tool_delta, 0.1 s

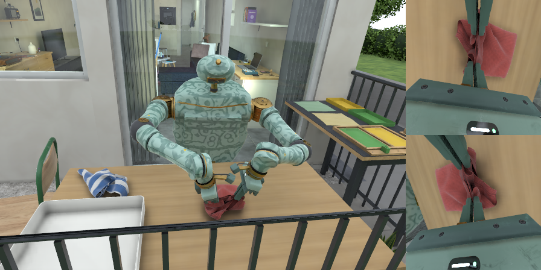R 70 602 724, 31 88 35, 10 33 -94, 4. L 153 592 732, -34 93 15, -3 -17 99, 5. Base. Camera 1461, 2 43 90, 100 -4 0

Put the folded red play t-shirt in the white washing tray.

R500498500500500500498 L500502500500500500495 B500500500
